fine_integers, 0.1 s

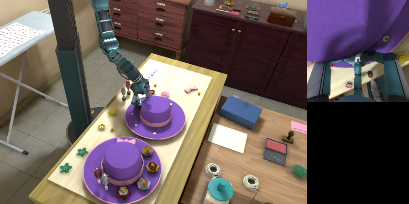R 292 -441 46, 0 0 -100, -99 13 0, 15, tips 0 -16 136, 14 8 136, -14 8 136. Base. Camera 211 -1465 1001, 11 73 -68, 99 -10 5
29201,-44061,4576,20630,-23621,-17,1505,0,-1613,13592,1352,781,13594,-1362,786,13614,0,0,0

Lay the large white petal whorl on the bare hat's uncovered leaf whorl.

29207,-44066,4584,20630,-23620,-16,2138,0,-1827,13602,1660,928,13608,-1669,933,13630,1,1,0
